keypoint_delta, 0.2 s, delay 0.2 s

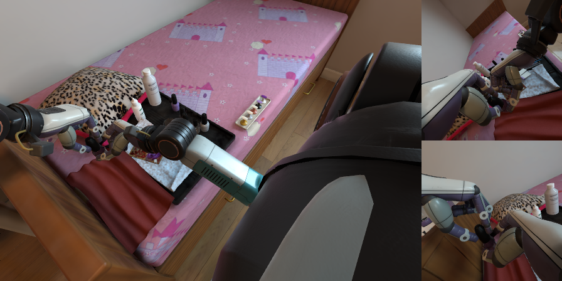R -280 423 281, -81 46 -37, -42 0 91, 11, tips 15 26 123, 15 68 123, 6 36 87, -8 32 78, -18 32 70. L -286 387 279, -1 100 3, -30 2 -95, 16, tips 15 -31 122, 24 -62 123, 7 -61 122, -8 -29 64, -17 -31 56. Camera 613, 0 81 59, 100 0 0

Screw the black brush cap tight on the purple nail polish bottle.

R500500499495499510504499491t502523491i504474493m501497495r500499495l502499495 L500500500504499515495500487t501485495i498509498m499508497r500500499l500500501
